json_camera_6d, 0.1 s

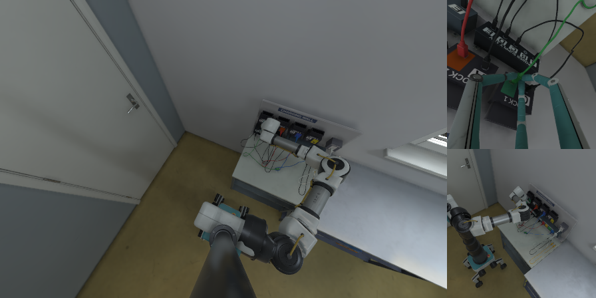R 311 -162 1139, 13 -9 99, -95 -28 10, 4, tips 0 -16 197, 2 3 200, -4 2 200. Base. Camera 1941, 0 -42 -91
{"arm": {"position": [0.311, -0.162, 1.139], "rotation": [-0.269, 0.955, 0.125, -0.955, -0.282, 0.096], "gripper": 0.004, "thumb": [0.000, -0.016, 0.197], "index": [0.002, 0.003, 0.200], "middle": [-0.004, 0.002, 0.200]}, "base": [0.000, 0.000, 0.000]}

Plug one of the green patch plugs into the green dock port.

{"arm": {"position": [0.314, -0.166, 1.140], "rotation": [-0.265, 0.955, 0.135, -0.955, -0.279, 0.100], "gripper": 0.068, "thumb": [0.000, 0.020, 0.181], "index": [-0.046, -0.026, 0.164], "middle": [0.046, -0.026, 0.165]}, "base": [0.000, 0.000, 0.000]}
